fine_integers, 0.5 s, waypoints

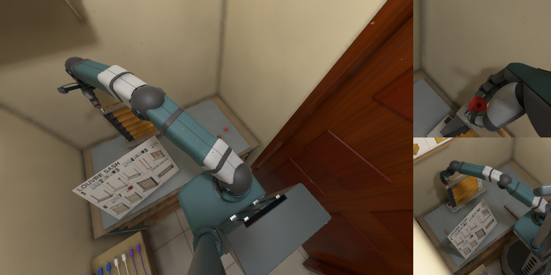R 712 384 1182, -14 15 -98, 97 22 -10, 24, tips 15 28 124, 21 66 125, 4 67 125. Base. Camera -1 140 1695, 45 -25 -86, -49 -87 0
71197,38381,118247,-18381,-22895,-487,2385,1485,2757,12379,2134,6633,12513,408,6651,12466,0,0,0

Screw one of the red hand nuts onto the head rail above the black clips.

71022,38479,116847,-18346,-22980,-452,868,1608,4175,11980,2070,5609,12206,431,6213,12300,21,0,-1
